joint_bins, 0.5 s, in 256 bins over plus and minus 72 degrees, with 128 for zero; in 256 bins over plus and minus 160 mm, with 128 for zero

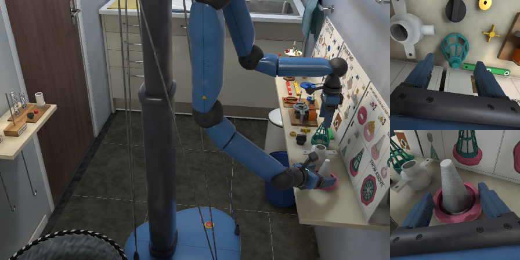R joints 7 -6 64 94 -44 64, 485 -111 841, 72 61 -34, 65 -76 0, 80. L joints -8 15 81 0 -96 8, 525 152 916, 0 0 -100, 0 100 0, 72. Torso joints 818. Base. Camera 147 -1222 1689, -9 84 -53, 99 12 2

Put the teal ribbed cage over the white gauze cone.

128 128 128 128 128 128 218 128 129 113 128 142 128 87 128 128 128 128
